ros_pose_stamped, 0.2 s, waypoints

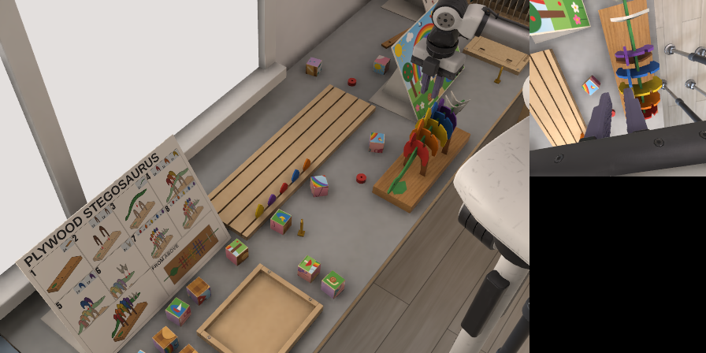R 595 -199 223, 0 0 -100, -96 -26 0, 18. Base. Camera -103 800 1232, 53 -38 -75, -59 -81 -1
pose: {position: {x: 0.5946, y: -0.1992, z: 0.2234}, orientation: {x: 0.795, y: -0.607, z: 0.001, w: 0.000}}
gripper: {position: 0.0178}
base: {forward: 0.0000, left: 0.0000, turn_left: 0.000}

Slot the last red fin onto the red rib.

pose: {position: {x: 0.6156, y: -0.1030, z: 0.2034}, orientation: {x: 0.795, y: -0.606, z: 0.001, w: -0.003}}
base: {forward: -0.0002, left: -0.0001, turn_left: 0.000}
